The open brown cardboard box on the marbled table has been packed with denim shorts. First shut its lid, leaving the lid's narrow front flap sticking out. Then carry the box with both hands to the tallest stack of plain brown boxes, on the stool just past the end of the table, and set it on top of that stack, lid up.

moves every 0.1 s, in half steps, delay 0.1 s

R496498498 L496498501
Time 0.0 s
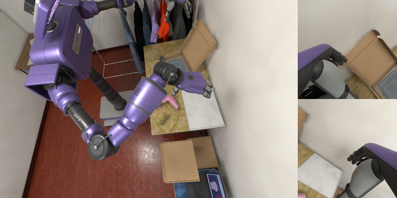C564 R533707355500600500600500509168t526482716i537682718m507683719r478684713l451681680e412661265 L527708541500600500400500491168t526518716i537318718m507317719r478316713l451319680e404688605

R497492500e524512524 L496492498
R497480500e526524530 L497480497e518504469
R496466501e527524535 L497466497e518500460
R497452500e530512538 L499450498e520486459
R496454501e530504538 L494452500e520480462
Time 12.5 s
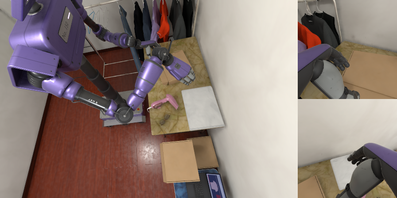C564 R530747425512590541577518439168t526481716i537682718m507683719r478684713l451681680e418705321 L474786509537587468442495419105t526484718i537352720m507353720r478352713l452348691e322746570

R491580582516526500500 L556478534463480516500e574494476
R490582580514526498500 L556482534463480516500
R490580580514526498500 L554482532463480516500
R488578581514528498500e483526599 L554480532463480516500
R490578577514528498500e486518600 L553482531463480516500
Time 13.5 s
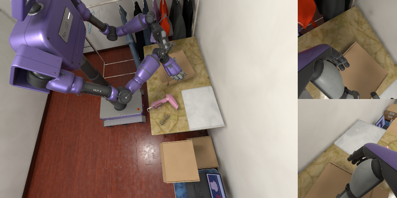C564 R529790465532578553544538418168t526481716i537682718m507683719r478684713l451681680e406723364 L505775522531552421485420442105t526484718i537352720m507353720r478352713l452348691e353741561

R497530505 L545486527469482513500e574464497
R499518498 L535488520474486512500e565464505
L525492513484488509500e551468514
L515494511493490504500e537474515
L505496506498494501500e528482508
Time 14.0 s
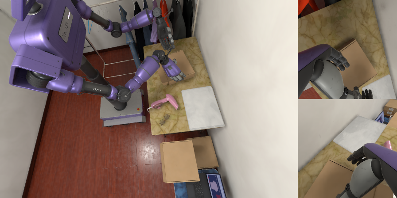C564 R529796467533577554542539418168t526481716i537682718m507683719r478684713l451681680e403724368 L516771526536533413502406465105t526484718i537352720m507353720r478352713l452348691e366734565

hold
L494500500
hold
R497498500
hold
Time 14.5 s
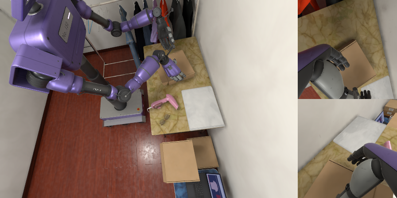C564 R529796466533578554542539418168t526481716i537682718m507683719r478684713l451681680e404724368 L516771527538533414503406465105t526484718i537352720m507353720r478352713l452348691e366733566

R496498498 L497500500
R494496500 L497502500
hold
hold
hold
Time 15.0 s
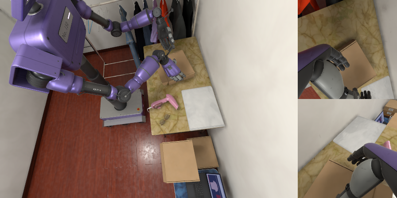C564 R528796466533578554542539418168t526481716i537682718m507683719r478684713l451681680e403725367 L516772527538533414503406465105t526484718i537352720m507353720r478352713l452348691e366733566

Lt508496501i501494499m500498500
Lt553467498i502467495m500481502r499492500l500499499
Lt589426476i506433479m500441498r498474499l495487495
Lt584390444i508418461m500409479r495438489l488466485
Lt529379423i507437459m501410461r493411463l483454473
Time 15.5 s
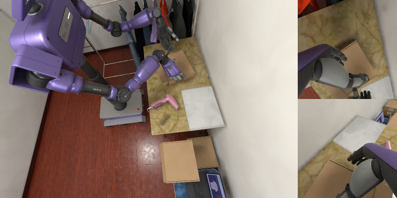C564 R528796467533578554542539418168t526481716i537682718m507683719r478684713l451681680e403725367 L516772527538534414503406465102t604432706i541299707m507309721r477332713l449339688e366733566

Lt478406436i504468474m501444464r494430462l486459471
Lt470453468i502487487l490471473
Lt480484492m500492492r499489489
Lt493496498
R499502498 L499502498i500499499
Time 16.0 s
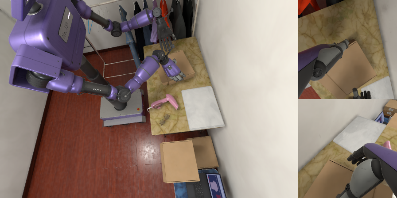C564 R528796466533578554542539418168t526481716i537682718m507683719r478684713l451681680e403725367 L516772527538534414503406465053t600320631i547250670m508232679r470247672l430286650e366733566

R497512500 L499510498
R497526500 L497526497
R497542500 L497544497
R496554501 L498556494
R495560504e510486533 L499560493
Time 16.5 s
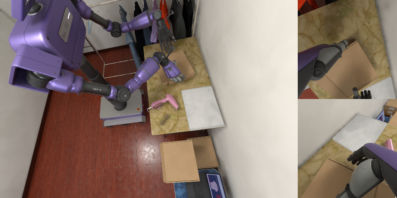C564 R529803467533578554542539418168t526481716i537682718m507683719r478684713l451681680e402725369 L516779526537533413503406465052t598318630i547249670m508231679r470246671l430285649e366734565

R492552507e522476526 L499552490
R492536507e532470522 L501538486
R492518509e532468525 L504520478e531486489
R493504514e529468530 L505506472e532480504
R493498517498498501500e527468535 L505496472e535478507
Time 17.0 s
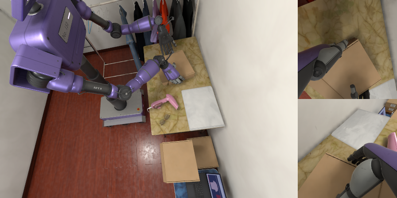C564 R528814469534577554542539418168t526481716i537682718m507683719r478684713l451681680e405723370 L518790522537532413502406466052t598318630i547249670m508231678r470246671l430285649e365735563

R493496517e526470533 L506494474r499500499e536480496
R495486515e528470526 L506488476m500501501r499500500
R493474514e528470520 L503476479r499502502
R494456511m500495501e525474513 L503456485r499504505
R494438511i500497501m500494501r500497501e523476509 L499438490i500501500m500505505
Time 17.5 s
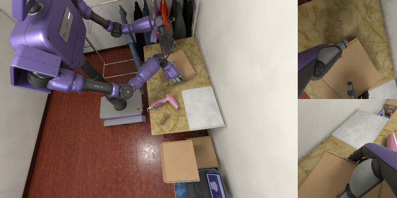C564 R527812471534578552542537417168t526481716i537685717m507687718r478686712l451681680e409719370 L519788518538536415504407462054t598318630i547248669m508228674r469242666l430284648e367734564

R494428508i500496501m500493501r500496501e522478504 L501426489m500505506r500506507
R495426504i500495502m500492502e523480502 L501422483i500501501m500506507r500506507l501501501
R496428490r500496501e521482490 L501426470m500506507r500507508
R495434473m500492502e516486473 L501432452m500506507r500507508
R495442454i500495502m500492501r500496501e513490457 L501440433m500506507r500507508
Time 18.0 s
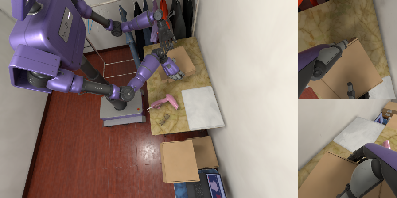C564 R527794468534578552542537417168t526481716i537684718m507686719r478685713l451681680e412717364 L519771515538538416505408461052t598318630i547249670m508230676r469244668l430285649e369732566

R496454443m500491501e509494450 L499448422m500506507r500508508e532486483
R495466449e506494458 L500460426e529484496
R492476470m500491501e505494475 L500470448m500506507r500508508e525488492
R492484491 L499480469r500508509
Lm500506506r500508509
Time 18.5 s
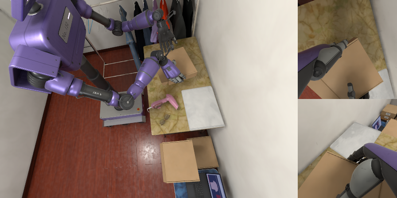C564 R526785454534578552542537417168t526481716i537682718m507684719r478683713l451681680e413717348 L518761501538539416505409460052t598318630i547249670m507231678r469246669l431285649e372730565

Lr500509510
Rm500491501r501498501 Lr500508509
hold
Lm501506506
Rr500498500
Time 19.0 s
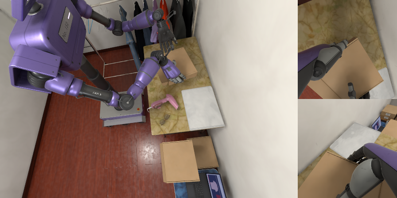C564 R527785454534578552542537417168t526481716i537682718m507684719r479683713l451681680e413717347 L518761501537539415505408460051t598318630i547249670m507232678r469246670l431285649e373730564

R494494508 L501492483m501506507
R492494499 L500492476m501507508
R488496486m500490502r500499500 L497490463
R485496471507500502500 L492488448488500495500m501506507e509502474
R485498452 L492488433485500495500r500507509e509498489
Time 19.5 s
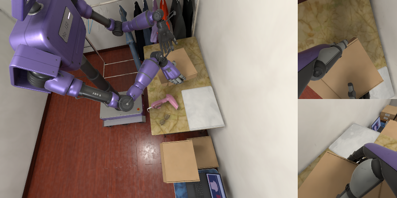C564 R526784450534578552542537417168t526481716i537682718m507684719r478683713l451681680e412717345 L518761497536538415504408460051t598318630i547249670m508232678r469247670l431285649e373730563

R482498436i499498501e491500447 L490488418483500493500e508498485
R480500419507500502500e485498434 L487484405481500493500r500508509e507500481
R480498404m500490501e477498422 L484480392481502493500r500506506e509500479
R477500393508500503500i500497501r500499501e472498413 L480480385479502491500m500506507e511500480
R477498388e470492410 L479480381478502493500r499507507e511500480
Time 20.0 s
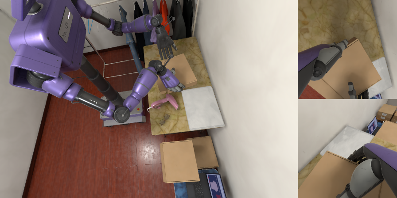C564 R522784427535577553540539417168t526481716i537683718m507684719r478684713l451681680e406718325 L514759476536534413502406465051t598318630i547249670m508232678r469246671l431285649e373730563

R477500385507500502500m500489501e465488411 L479480384475502493500e511498480
R478498386507500502500e464484415 L480480385475504493500e513498478
R476500386508500503500e463482418 L477480385475504493500r500507508e514498477
R476500386507500502500m500488501e463476421 L476478386475504493500e515498474
R477498385507502502500e463472424 L476478386474504494500r500506507e507506457
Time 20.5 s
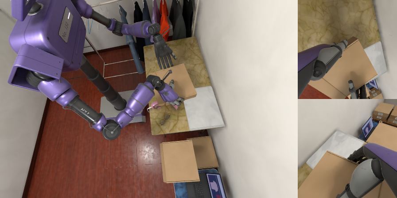C564 R517785393535576555538542418168t526481716i537683718m507684719r478684713l451681680e393715296 L509755448534523409497403474052t598318630i547249670m508231678r469247672l431285649e375729561

R476498386507502502500i500496501e463470429 L477478388472504492500e500516439
R477498385r499499500e462466432 L476480386472504492500m500507508e495520430
R477500385507500502500e464464436 L476482386472504492500r499505505
R477498385507502502500e465460438 L476482386472504492500m500508508
R476498383507502502500i500495502m501488502e466458442 L477480388472504492500r499504504
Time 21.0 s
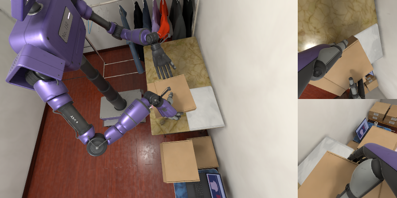C564 R513785364536574557537545419168t526481716i537683718m507683719r478684713l451681680e379705272 L504752423531512406493401485052t598318630i547249670m508230677r469248673l431285649e375732551

R477496385r500499500e468456448 L477478388472502492500r499503503
R477498385506502500500i500496501e471454454 L474480388474502494500m500508509r499502502
R476498383r500500499 L474482388474502494500m500509510r499501501
R476498383507502502500m500489502 L477480388472502495500r500501500
R476498383r500501500 L476480386472502495500m500510512r500501500e515492447
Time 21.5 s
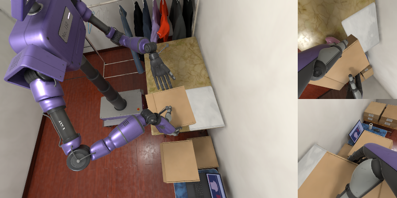C564 R507786327537572559535548419168t526481716i537679719m507681720r478683712l451681680e365689253 L498748394528498404488401499053t598318630i547249670m508229676r469249673l431285649e373735534

R477498385504502502500 L476480383474502494500m500511512r500500499e541474477
R478498386504502502500i500501500m500492501 L478480386474504494500m500513514r500501502e556462486
R477498388504502502500 L477482388475506495500m500514515e563454478
R474500388506502500500i500501500 L477480388476506494500m499515516r500499499e566448469
R477498388507504502500m500490501 L478478389478506496500m498514516r500497497e568442460
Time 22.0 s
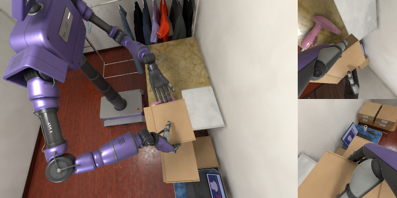C564 R502786294537571560533551420168t526481716i537683718m507684719r478684713l451681680e354671241 L493745366525486404485402511053t598318630i547249670m509229675r469250674l431285649e383728529

R477498391507504502500 L478476392479508497500m498515516e570434450
R479496396507504502500i500496501m500487501 L479474394483508499500r500498498e568428438
R477498401507506502500i500494502m500486502r501498501 L484472395485508497500m497514515e563424427
R477498406510506502500m500485502 L486470395487508498500e557422413
R479498415510506502500i500493502 L496468403490504501500m497512513e540430405
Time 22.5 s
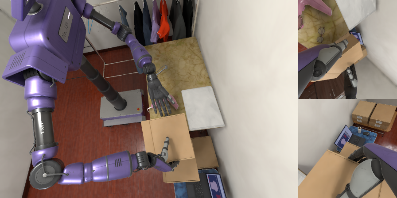C564 R497787263539568562529555422168t526481716i537686717m507687718r478686712l451681680e349657236 L489741339518477404483403520051t597318630i547249670m509232679r469246670l431285649e401711518

R483498428510506502500i500492502m500484502r501497501 L499466413490502506500e518446402
R484498442507504502500i500492502m500483502r501497500 L497468426488500510500m498510510e495472406
R486498456507504502500i500490503 L493468440486498515500e474502414
R488496471i499488504m500484502 L489470451m498509509l499500500e464518425
R490496482506502500500i499486504 L491472463m499508508e463526439
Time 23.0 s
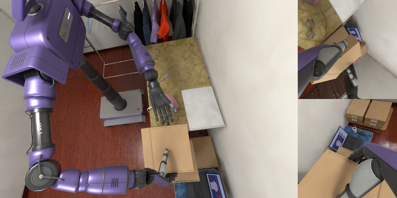C564 R494787245541565564525560424168t526481716i537683717m507684719r479683713l451681680e347654235 L489738321510479403479404518050t597318630i547249670m507235682r469246670l431285649e412691501

R495496494r499501500 L492474475483494517500m499507507e461538452
L491474484m500507507e457548463
Ri500487503m500490501 Lm500507507e454556468
Ri500486504m500491501r500501500
Ri500485504m500493501 Lm500508508
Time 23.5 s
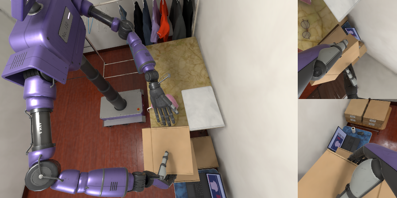C564 R493787241542564564523561424168t526481716i536678719m507678720r478683713l451681680e347654235 L490735317507480402475405518051t597318630i547249670m507232679r469246670l430285649e414686496

Rm500495501
R498498510i500488503m501496500 L480504489
R498506510m501498500e515558514 L478514490m500509510e447580469
R499518511m500499500e512574514 L477528491e450594472
R496534511m500499500e510588515 L479540491e450608472
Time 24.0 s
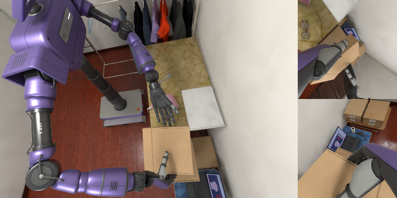C564 R493789240542565564523561424168t526481716i537677720m507678720r478684713l451681680e347655235 L490736317507480402474405517052t597318630i547249670m508231678r469246670l430285649e414686496

R499544511m500500499e509598516 L481550490e445614471
R499552511m500501499e511606519 L479560491e440620464
R496548511i500487503m500501500e513600518 L478550493e443616467
R498538510m500501500e512590516 L479540491e447608469
R498532510e510586515 L482534492m499509510e450602469
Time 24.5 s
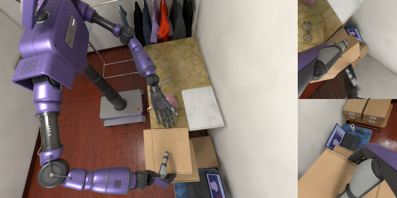C564 R493802241541564564523561424168t526481716i537679719m507681719r478684713l451681680e346671235 L490750317508480402476405518052t597318630i547249670m508231678r469246670l430285649e413699495

R496534511m500501500e512584514 L488528492e454598471
R498538510i499485504e513588515 L488532492e453602470
R499538508i499484504e512590516 L487534491e453602470
R497538508e510588515 L485534492e452602472
R495538510e510586515 L487530491e452602472
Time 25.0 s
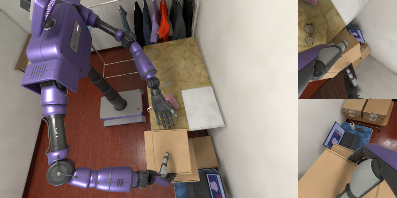C564 R493814241541564564523561424168t526481716i537680719m507683719r478684713l451681680e345684236 L489762317508480402476404517051t597318630i547249670m508232679r469246670l430285649e412711495

R496536511e510586515 L489526491e455600473
R496538511e510590515 L491530492e455600473
R498538510e509592516 L488532492e454604474
R497532508e509590516 L484530490e455602475
R499520508m500501500e507578515 L484518490m499508509e460592479
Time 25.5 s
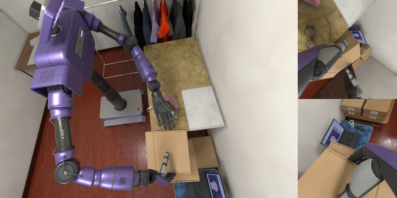C564 R493825241541564564523561424168t526481716i537680719m507683719r478684713l451681680e344697236 L490773317508480402476404517051t597318630i547249670m508232679r469246670l430285649e413722495

Re507564515 Le459576477
L488488492
hold
Lm499509510
hold
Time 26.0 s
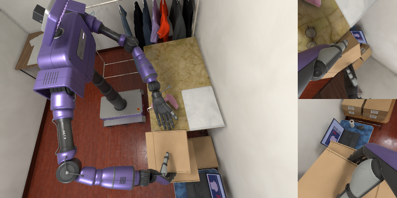C564 R493827241542564564523561424168t526481716i537680719m507683719r478684713l451681680e343703236 L489776317508480402476405517052t597318630i547249670m507231678r469246670l430285649e414726496

R497498508
Lm499509509
hold
Ri500484504
hold
